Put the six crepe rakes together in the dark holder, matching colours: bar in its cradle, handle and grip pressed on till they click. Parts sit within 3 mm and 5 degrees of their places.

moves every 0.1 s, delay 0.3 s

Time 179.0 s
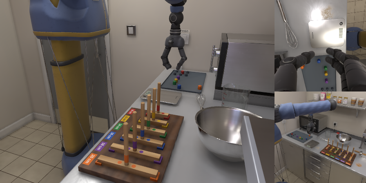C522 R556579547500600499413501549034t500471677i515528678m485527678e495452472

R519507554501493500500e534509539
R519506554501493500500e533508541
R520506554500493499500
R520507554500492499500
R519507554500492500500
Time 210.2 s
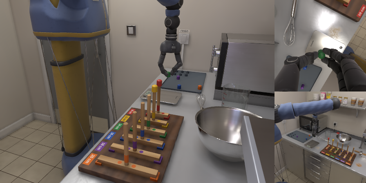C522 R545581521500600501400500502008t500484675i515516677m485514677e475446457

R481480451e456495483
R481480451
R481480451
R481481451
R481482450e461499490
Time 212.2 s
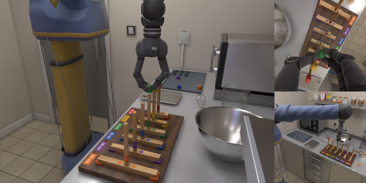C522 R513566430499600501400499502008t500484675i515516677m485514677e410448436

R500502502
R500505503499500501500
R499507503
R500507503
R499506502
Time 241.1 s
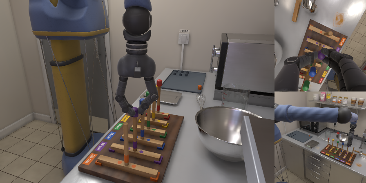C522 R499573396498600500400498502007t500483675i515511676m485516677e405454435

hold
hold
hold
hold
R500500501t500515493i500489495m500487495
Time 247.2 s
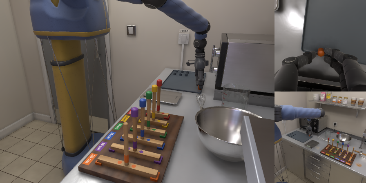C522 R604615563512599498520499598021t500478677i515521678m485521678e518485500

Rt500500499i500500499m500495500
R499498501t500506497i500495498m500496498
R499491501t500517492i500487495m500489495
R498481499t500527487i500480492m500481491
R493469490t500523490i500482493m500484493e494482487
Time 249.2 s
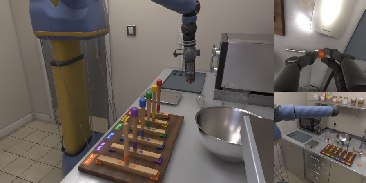C522 R572587510513599498519499598008t500485675i515517678m485513677e476464456

R470484454
R471484454499500501500e460490485
R471484455e461490487
R470485455e459494488
R469486454e458498489
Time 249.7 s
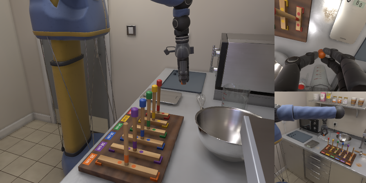C522 R555578482512599498519499598008t500485675i515517678m485513677e447459442

R470486453e461498491
R470487454e463498493
R470489454e464502494
R470488454e464502495
R470488454e469499497
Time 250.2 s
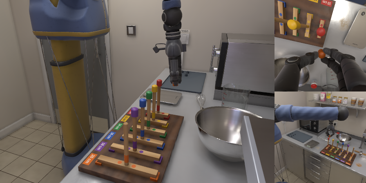C522 R541572460512599498519500598008t500485675i515517678m485513677e429457438

R469490455
R470488454
R469488454
R470488454
R470488454
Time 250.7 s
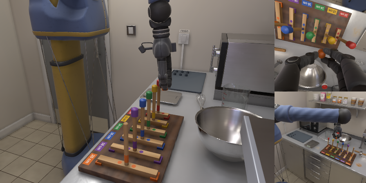C522 R524566432512599498519499598008t500485675i515517678m485513677e407457435

R470489454e484499501
R470488454
R470488455
R468489454i500472486
R469491455
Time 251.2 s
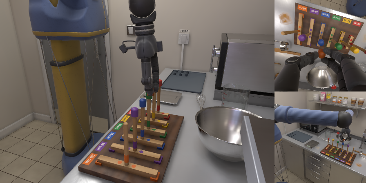C522 R511562409512599498519499598008t500485675i515517678m485513677e396458435

R473502459
R477513465499500501500
R486519479
R495518493
R499510502
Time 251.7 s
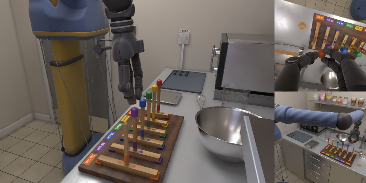C522 R496558385512599499519499598008t500485675i515517678m485513677e389459435

R499502503
hold
hold
R500499500501500500500
R500500498503501500500
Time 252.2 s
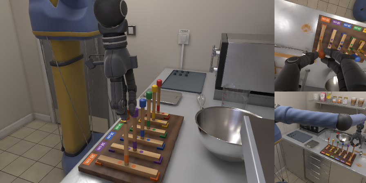C522 R492566379511599498519500598008t500485675i515517678m485513676e389461435

R500501499
R499503501
R499504502
R499505502
R499506502
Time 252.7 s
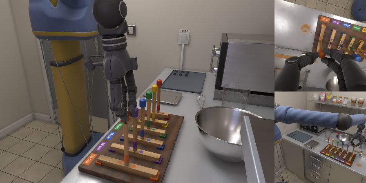C522 R492567378511599501520497598008t500485675i515517678m485512676e392461435

R499506502
hold
Re509496499
R500498502
hold
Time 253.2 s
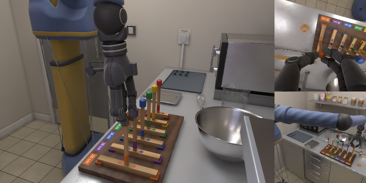C522 R492571378511599501520497598007t500485675i515517678m485512676e392461435

Rt500527486i500471485m500482492
hold
R499501501
R499505501
R499507502
R499507502
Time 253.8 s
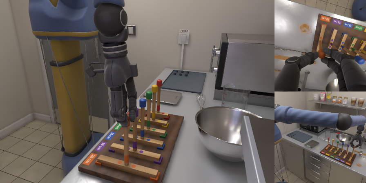C522 R492571378511599500520497598008t500485675i515517678m485512676e392461435

R499507502
R499509501
hold
R498509500t500529484i500476490m500480490
hold
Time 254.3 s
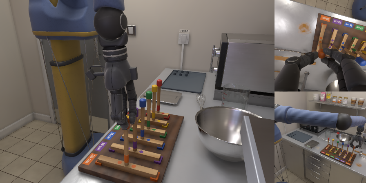C522 R492573378511599501520497598007t500484675i515517676m485512676e393461435

hold
R498505501
R498501501
R499497502
R499494502
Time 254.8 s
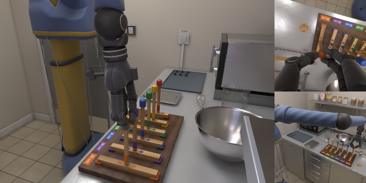C522 R492573378511599501520497598007t500485675i515517676m485512676e394461435

hold
R499494503
hold
hold
hold
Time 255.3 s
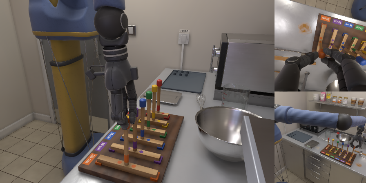C522 R492573377511599501520497598007t500485675i515518676m485512676e393461435

hold
R499501501t500515494i500487496m500489496
R499503501t500499500i500499500m500499500
Rt500499500i500501500m500501500
Rt500498500i500503500m500503500
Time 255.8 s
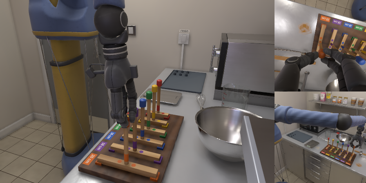C522 R492572378511599501520497598007t500485675i515518677m485513676e393461435

R499498502t500498500i500503500m500504500
R499495502t500493500i500507500m500511500
R499484502t500490500i500509501m500512501
R499471503t500494500i500505501m500508501
R497459508t500489501i500510501m500511501
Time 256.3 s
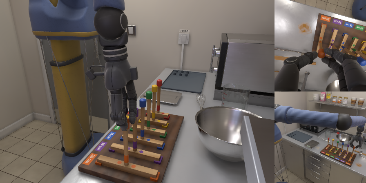C522 R492573378511599501520497598015t500481676i515521677m485516677e393461435

R495453512t500484501i500516501m500517501e495490502
R495463512t500481500i500518500m500519500
R497476510i500512500m500514500
R497485508t500493500
R498487507
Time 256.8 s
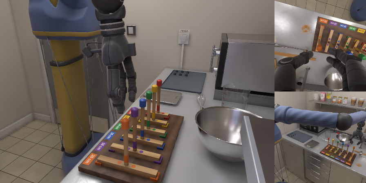C522 R491555381512599500520498598057t500460677i515540679m485538678e387458435

R497487508
R497487509
R497486509e500495501
R497487509e502490501
R498488507e504490500
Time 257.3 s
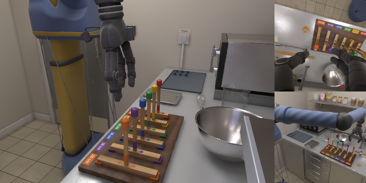C522 R490549384511599500520498598070t500453677i515545678m485545678e385458436

R498489507e502490501
R498491506e503492500
Re503495500
hold
hold
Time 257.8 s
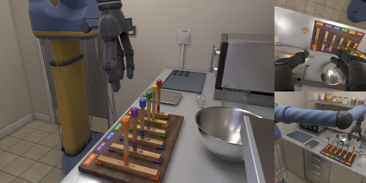C522 R489544387511599500520498598070t500453677i515545678m485545678e383455436

hold
hold
hold
hold
hold
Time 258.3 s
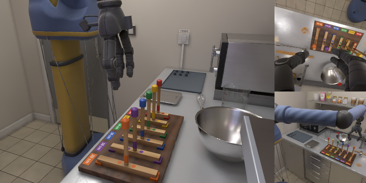C522 R489543387511599500520497598070t500453677i515545678m485545678e383454436

hold
hold
hold
hold
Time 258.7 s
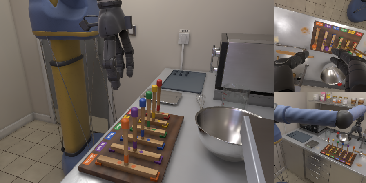C522 R489543387511599500520498598070t500453677i515545678m485545678e383454436

hold
hold
hold
hold
hold
hold
hold
hold
hold
hold
hold
hold
hold
hold
hold
hold
hold
hold
hold
hold
hold
hold
hold
hold
hold
hold
hold
hold
hold
hold
hold
hold
hold
hold
hold
hold
hold
hold
hold
R499497502
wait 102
done
